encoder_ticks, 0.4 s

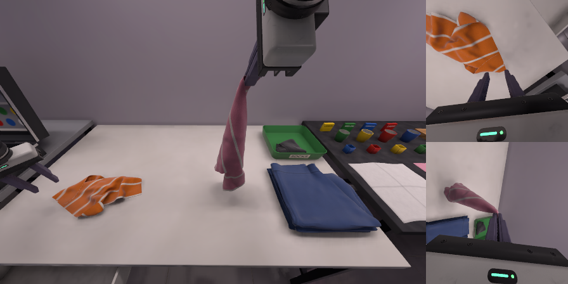R joints 123 28 -78 109 -98 100 -10, 484 -83 1283, 71 0 -71, 71 0 71, 2. L joints 95 84 -101 83 -96 73 -132, 448 602 936, 17 13 -98, -73 68 -4, 45. Torso joints 397. Base. Head 0 40. Camera 155 0 1376, 77 0 -64, 0 -100 0
3451,2368,1164,3292,938,3183,1931,2,3125,2998,896,2996,953,2884,549,45,397,0,0,2048,2048,2503

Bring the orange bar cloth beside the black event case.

3451,2368,1164,3292,939,3183,1931,5,3138,2942,921,2927,1039,2985,597,45,397,0,0,2048,2048,2503
